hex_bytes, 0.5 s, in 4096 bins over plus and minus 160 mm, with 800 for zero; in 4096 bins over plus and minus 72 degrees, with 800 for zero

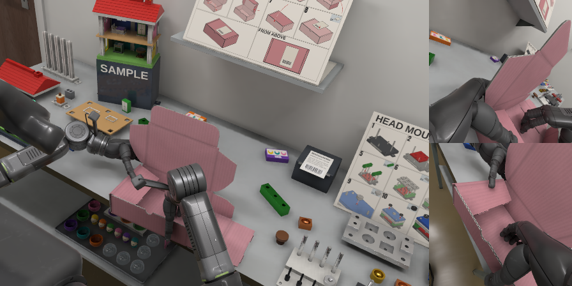R -19 769 713, -6 99 -16, -6 15 99, 82, tips 15 -3 124, 20 96 125, 4 91 124, -12 89 122, -27 89 109. L -91 723 864, 68 30 -66, -69 -2 -72, 96, tips 15 9 124, 21 -105 124, 4 -106 125, -13 -107 122, -28 -102 103. Base. Camera 793, 7 58 81, 99 -13 0

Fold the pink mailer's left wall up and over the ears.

8038048008008008002858008008008008008008008008008008008008008008008917D18478008008000008158107FE800800800800800800800800800800800800800800800
